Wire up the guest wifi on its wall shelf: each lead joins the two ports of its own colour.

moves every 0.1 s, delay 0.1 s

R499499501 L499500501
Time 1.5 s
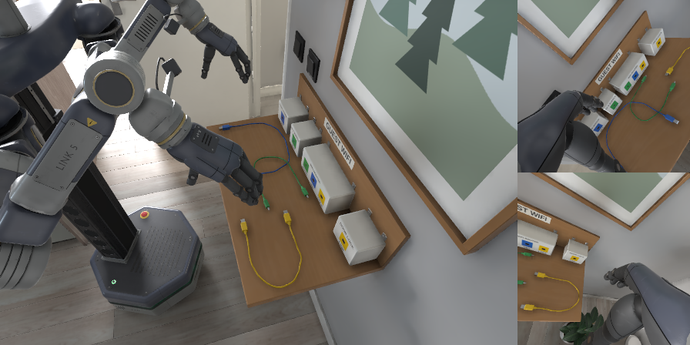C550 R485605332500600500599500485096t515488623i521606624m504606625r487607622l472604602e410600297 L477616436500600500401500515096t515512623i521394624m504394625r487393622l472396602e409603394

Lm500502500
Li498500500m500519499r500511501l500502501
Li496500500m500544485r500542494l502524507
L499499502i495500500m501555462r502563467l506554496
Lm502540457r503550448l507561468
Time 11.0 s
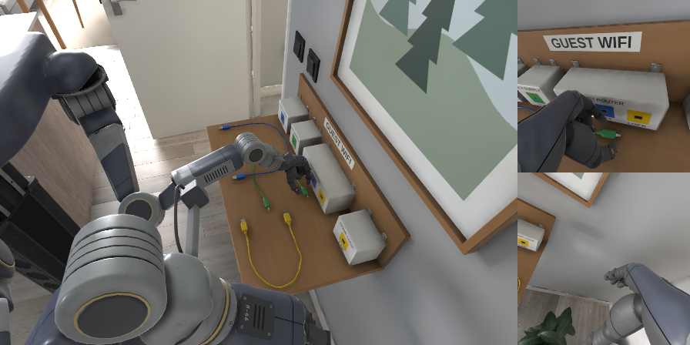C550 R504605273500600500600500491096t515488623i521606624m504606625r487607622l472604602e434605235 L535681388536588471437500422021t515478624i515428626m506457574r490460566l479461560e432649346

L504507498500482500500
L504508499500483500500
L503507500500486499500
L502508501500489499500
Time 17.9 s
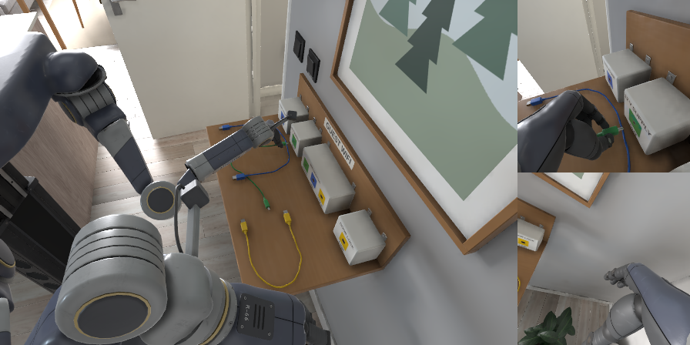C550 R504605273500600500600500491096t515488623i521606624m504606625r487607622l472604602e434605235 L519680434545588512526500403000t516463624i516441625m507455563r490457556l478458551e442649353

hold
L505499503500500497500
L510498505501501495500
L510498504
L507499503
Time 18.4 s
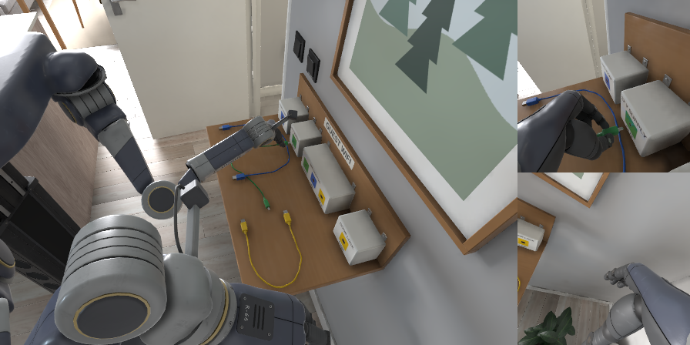C550 R504605273500600500600500491096t515488623i521606624m504606625r487607622l472604602e434605235 L522679436549586513525500403000t516463624i516441625m507455563r490457556l478458551e443649355

L504499502
L503499502
L502499501500499499500
L502499501500498499500
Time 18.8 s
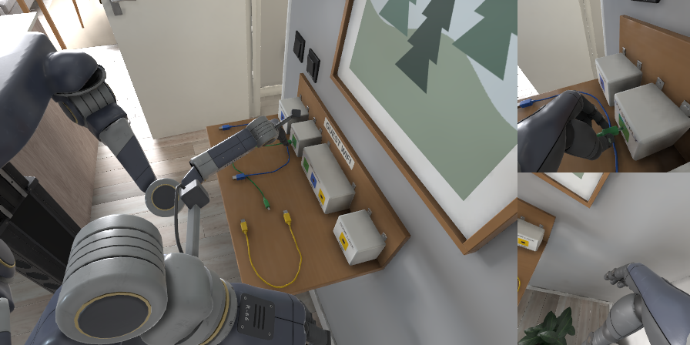C550 R504605273500600500600500491096t515488623i521606624m504606625r487607622l472604602e434605235 L525679436549586513525500403000t516463624i516441625m507455563r490457556l478458551e444649356

L503499501500497500500
L504500501500495500500
L504501501500495500500t504483494
L504501501500496500500
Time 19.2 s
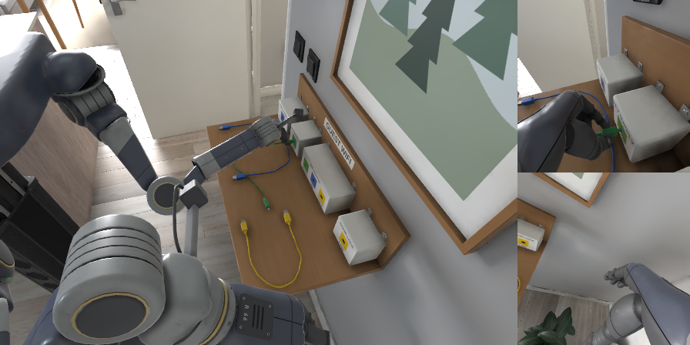C550 R503605273500600500600500491096t515488623i521606624m504606625r487607622l472604602e434605235 L525679436549586515530500405000t514463623i516441625m507455563r490457556l478458551e446648357

L504500501
hold
L502500501500500499500
hold
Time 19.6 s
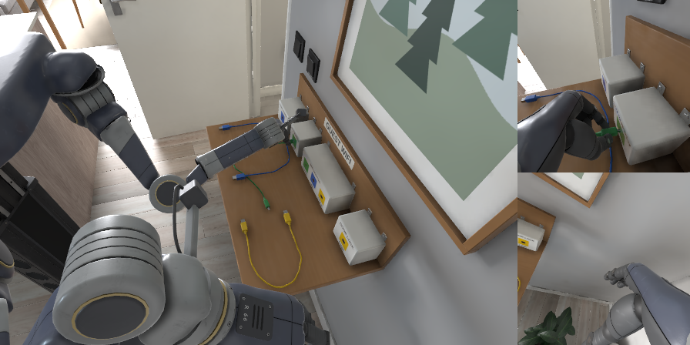C550 R503605273500600500600500491096t515488623i521606624m504606625r487607622l472604602e434605235 L526679436548586518534500406000t514463623i516441625m507455563r490457556l478458551e447648357

hold
L504501500500498500500t506480492i504522490
L506501500500495500500t508471486i507530484
L508501500500495499500t508470486i506532483
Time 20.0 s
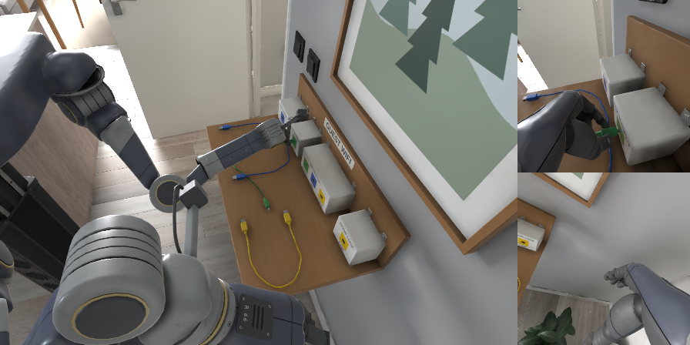C550 R503605273500600500600500491096t515488623i521606624m504606625r487607622l472604602e434605235 L526679437546586520538501408000t513462623i518441625m507455563r490457556l478458551e448647358

L509501499500496499500t509470485i505533482
L509501500500497499500i507532483
L509502500499497499500
L508501500500498499500
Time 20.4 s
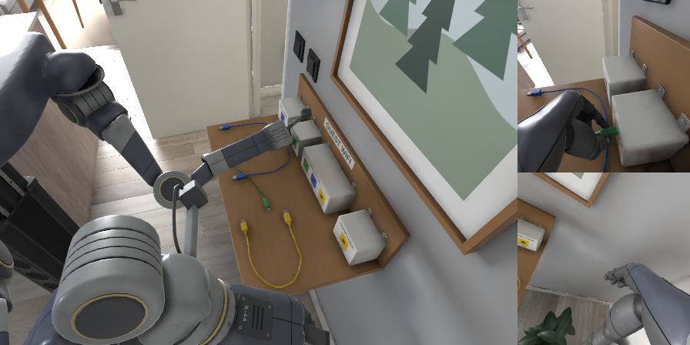C550 R503605273500600500600500491096t515488623i521606624m504606625r487607622l472604602e434605235 L528679436545586523544500410000t512461623i516441625m507455563r490457556l478458551e450646360

L509501499500499499500
L510502499
L511503499t507471485
L511502499
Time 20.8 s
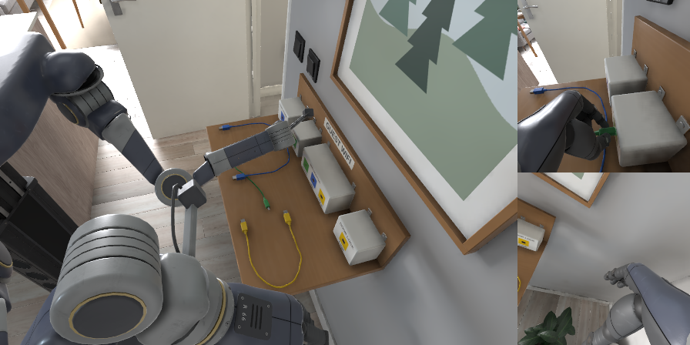C550 R503605273500600500600500491096t515488623i521606624m504606625r487607622l472604602e434605236 L528679436545586524546501411000t511460622i516440625m507455563r490457556l478458551e451646361

L510501498
L509501498
L509502498
hold
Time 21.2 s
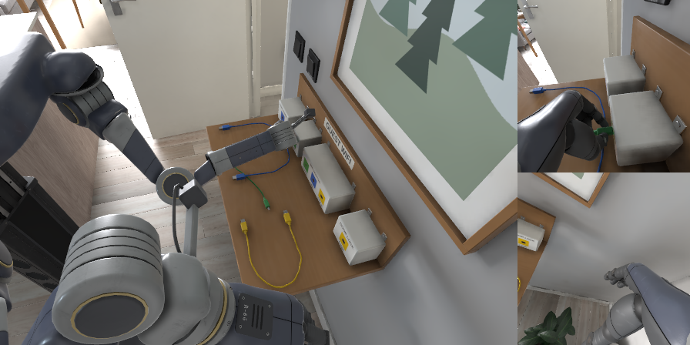C550 R503605273500600500600500491096t515488623i521606624m504606625r487607622l472604602e434605236 L529679436545586524547501411000t508458621i515439626m507455563r490457556l478458551e451645361

hold
hold
R501500501 L504502499499505499500t511476489i507533484e498498496
L499502500499509499500t510479491i506530486e494501492
L497502502500509500500t509481493i505527488
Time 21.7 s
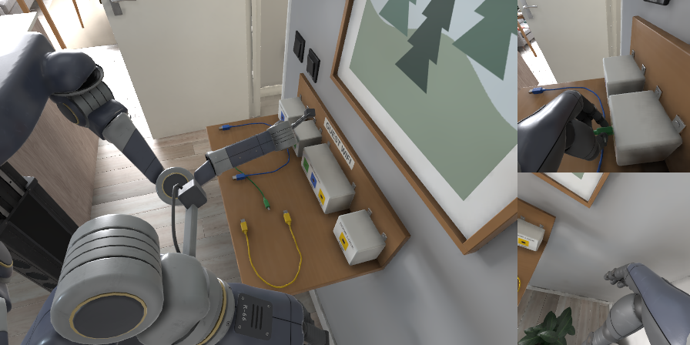C550 R503605273500600500600500491096t515488623i521606624m504606625r487607622l472604602e434605236 L529679436545586523545500411000t508458621i515439626m507455563r490457556l478458551e451645361

L496502502500507500500t508482493i505525489
L497502502t507482493i504523490
L498502502500502500500t506483493i504522491
Lt505483493i504521492
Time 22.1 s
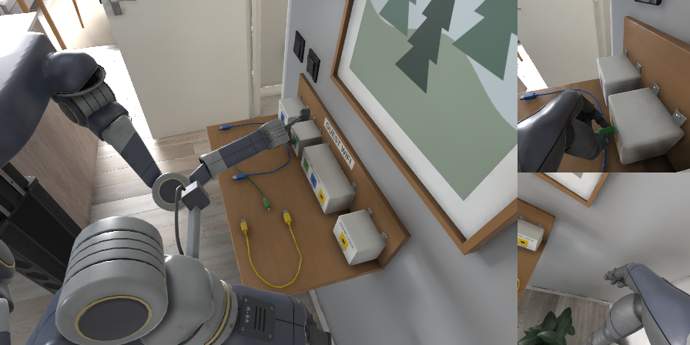C550 R504605273500600500600500491096t515488623i521606624m504606625r487607622l472604602e434605235 L529679436548586519536500407000t510461623i516440625m507455563r490457556l478458551e448647358

Li504520492
Lt503487496i502515495
L499501501t501496499i499505499
Lt499501500i498499500
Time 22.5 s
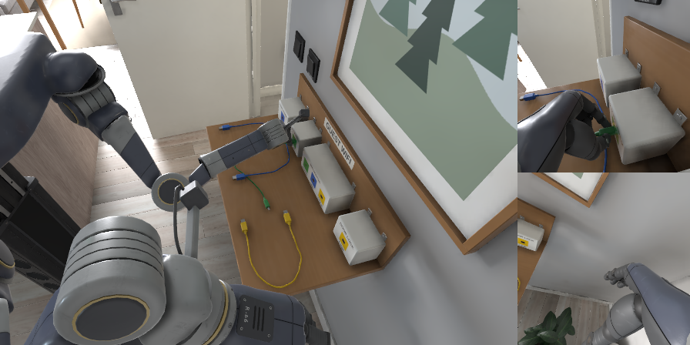C550 R504605273500600500600500491096t515488623i521606624m504606625r487607622l472604602e434605235 L528679436548586519536500407000t511461623i518440625m507455563r490457556l478458551e448647358

Lt500502500i499498500
Lt500503500i499497500
Lt500503500i499496500
Lt502513501i499491500m500501505r500502504l501502503
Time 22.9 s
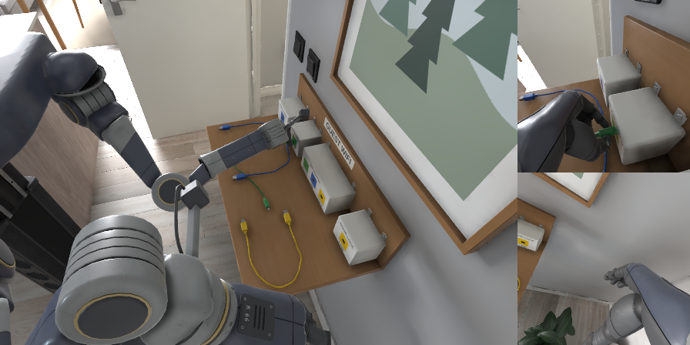C550 R504605273500600500600500491096t515488623i521606624m504606625r487607622l472604602e434605235 L528680436548586519536500407003t510464623i516438626m507455563r490457556l478458551e448647358

Lt504512501m500501504r500501504l500501503
Lm499501508r500502507l500501504
Lm499500506
Lm500500506r500500504l501502504
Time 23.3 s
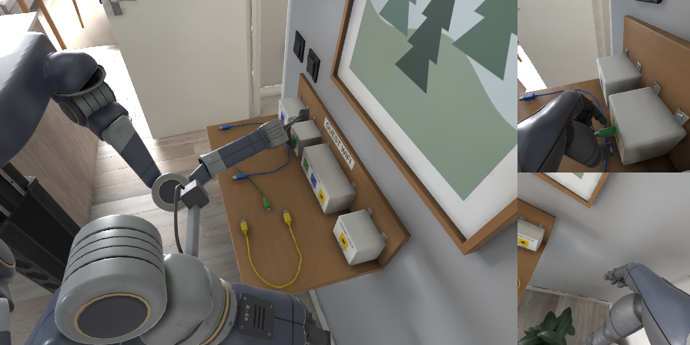C550 R504605273500600500600500491096t515488623i521606624m504606625r487607622l472604602e434605235 L528680436548586519536500407019t514477624i515429626m506457569r490459562l478459555e448647358

Lt501501500m500500502r500500502
L499499501m500500502r500500502l501501503
L499498501
L498496500r500500501
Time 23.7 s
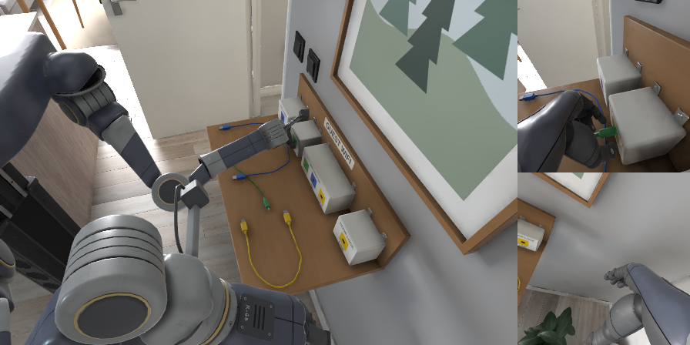C550 R504605273500600500600500491096t515488623i521606624m504606625r487607622l472604602e434605235 L528679436548586518536500407020t515477624i515428626m506457573r490460565l479461559e448647358

L494489497
L490482493499502500500
L489482490500507500500
L489486488500512500500
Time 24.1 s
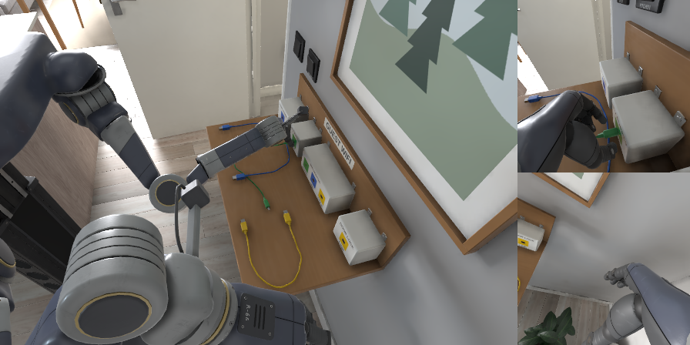C550 R504605273500600500600500491096t515488623i521606624m504606625r487607622l472604602e434605235 L526675435548586517535500406020t515477624i515428626m506457574r490460566l479461559e447646356

L489490486500516500500e485498484
L489493482500518501500
L490496480500518501500
L490498479500518501500
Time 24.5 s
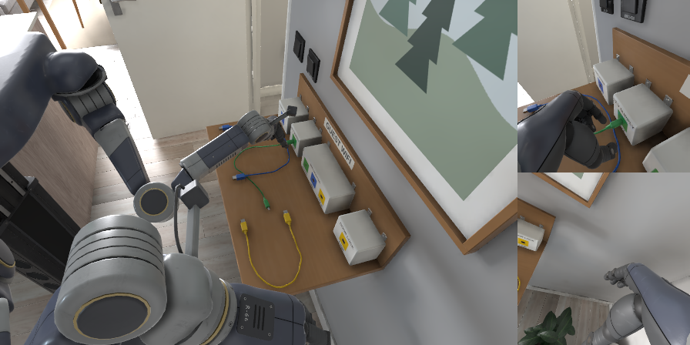C550 R504605273500600500600500491096t515488623i521606624m504606625r487607622l472604602e434605235 L522670428550586507513500401020t515477624i515428626m506457574r490460566l479461559e440645349

L491499479500519500500
L491500479499519500500
L491500479499519501500
L491500479500519501500
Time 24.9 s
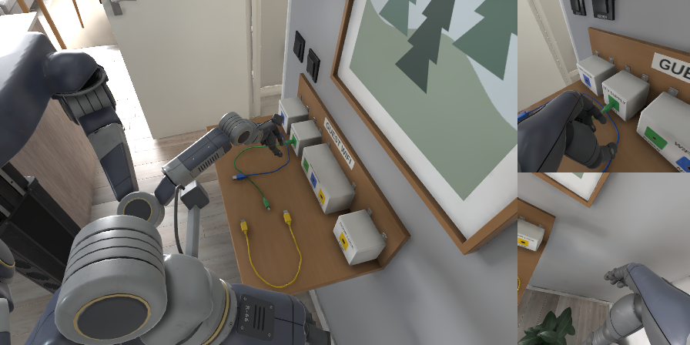C550 R504605273500600500600500491096t515488623i521606624m504606625r487607622l472604602e434605235 L518670416549587490481500402020t515477624i515428626m506457574r490460566l479461559e430648344

L491502479500519501500
L492502479500519501500e489506498
L492502478500519501500
L492502478500519500500
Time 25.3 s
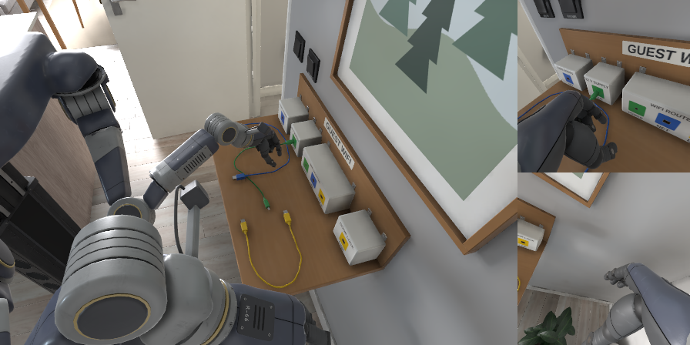C550 R504605273500600500600500491096t515488623i521606624m504606625r487607622l472604602e434605235 L514671407544587479457500410020t515477624i515428626m506457574r490460566l479461559e426651343

L492502479500519500500
L492502479500519501500
L492503479500518501500
L492504478500518500500
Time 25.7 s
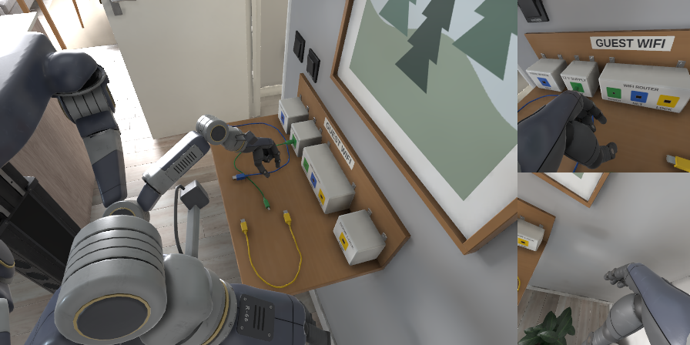C550 R504605273500600500600500491096t515488623i521606624m504606625r487607622l472604602e434605235 L510672395535588467431500428020t515477624i515428626m506457574r490460566l479461559e420656345

L492506479500519500500
L492506480500519501500
L493508481500518501500e498506505
L493511483500517500500e497507505
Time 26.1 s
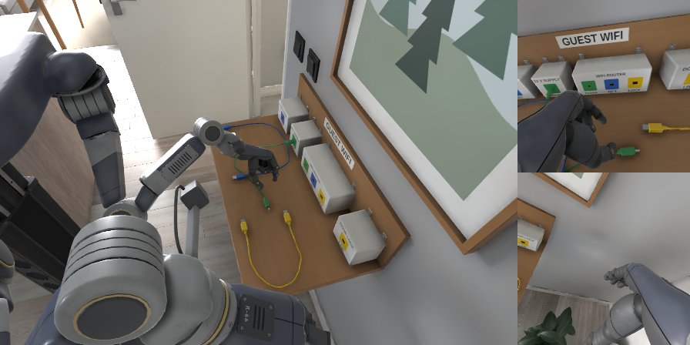C550 R504605273500600500600500491096t515488623i521606624m504606625r487607622l472604602e434605235 L507674387525588460415500447020t515477624i515428626m506457574r490460566l479461559e418660347

L494511486500513500500
L495509490500509500500
L497505495
hold
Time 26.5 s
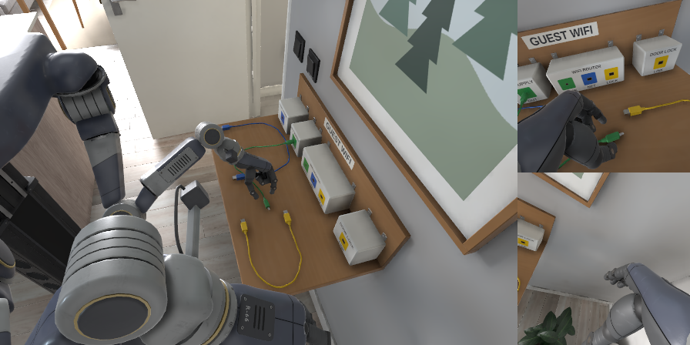C550 R504605273500600500600500491096t515488623i521606624m504606625r487607622l472604602e434605235 L505678380516588456406500465020t515477624i515428626m506457574r490460566l479461559e416663349

hold
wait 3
L499499501500501500500
hold
hold
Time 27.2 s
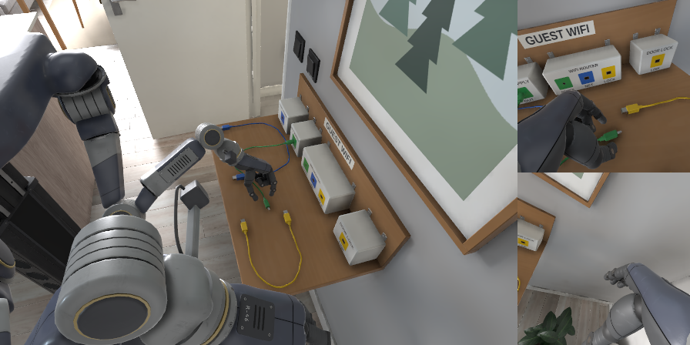C550 R504605273500600500600500491096t515488623i521606624m504606625r487607622l472604602e434605235 L504679379516588456406500466020t515477624i515428626m506457574r490460566l479461559e416663350

L503506503
L506512504t500497501i500506500
L504515503t500496501i500507500
L501515502t500496500
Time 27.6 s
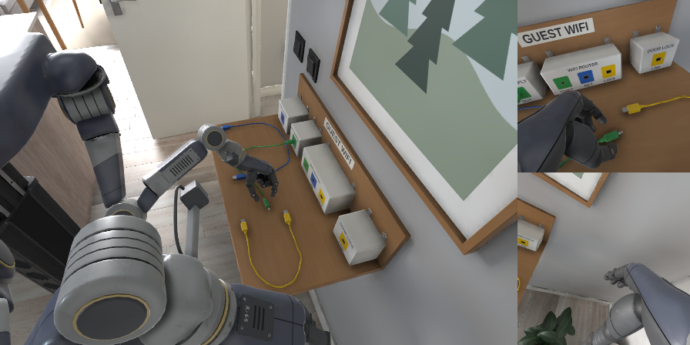C550 R504605273500600500600500491096t515488623i521606624m504606625r487607622l472604602e434605235 L506682380515588456406500467017t515476625i515431626m506457574r490460566l479461559e416664351

L499512501t500496499i501505499
L499509501t500492498i501509498m500499499r500500499l500500499
L499506501t500496500i501506500m500499501r500500501l500500501
L499504501l500500501
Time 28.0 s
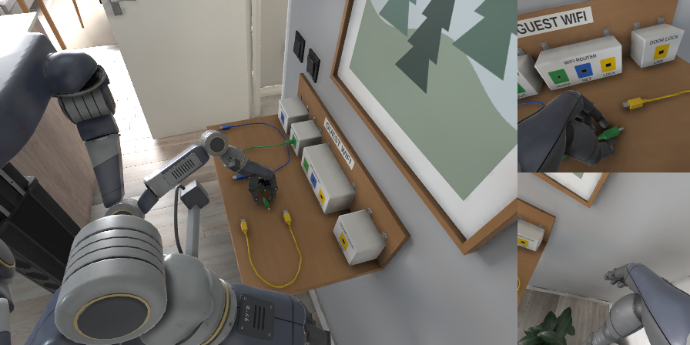C550 R504605273500600500600500491096t515488623i521606624m504606625r487607622l472604602e434605235 L506687380516588456406500467006t515469624i516440625m506457573r490460565l478461559e414666352

Lt500499501i500503501m500500501
Lt499497500i500505500
Lt499496501i500506500r500500499
Lt500499500i501503499
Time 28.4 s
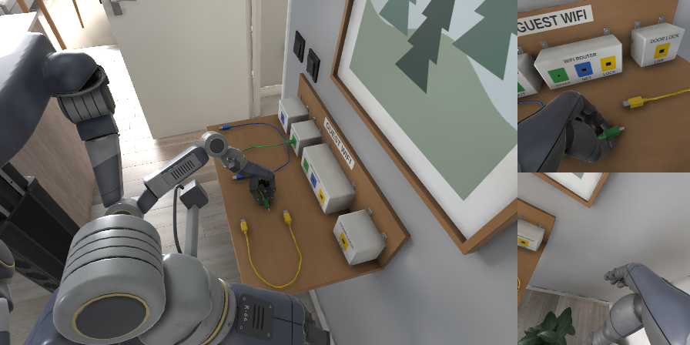C550 R503605273500600500600500491096t515488623i521606624m504606625r487607622l472604602e434605235 L506688380516588456406500467004t515468624i516442626m506456574r490460567l478461560e414666352

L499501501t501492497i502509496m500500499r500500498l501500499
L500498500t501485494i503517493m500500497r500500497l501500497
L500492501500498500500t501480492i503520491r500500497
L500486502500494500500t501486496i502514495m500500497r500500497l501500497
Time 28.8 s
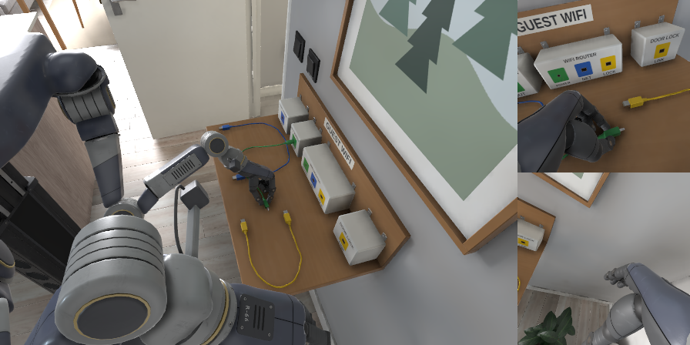C550 R504605273500600500600500491096t515488623i521606624m504606625r487607622l472604602e434605235 L506687380515588456406500467002t516467624i516444625m506456573r490460565l479461559e414666352

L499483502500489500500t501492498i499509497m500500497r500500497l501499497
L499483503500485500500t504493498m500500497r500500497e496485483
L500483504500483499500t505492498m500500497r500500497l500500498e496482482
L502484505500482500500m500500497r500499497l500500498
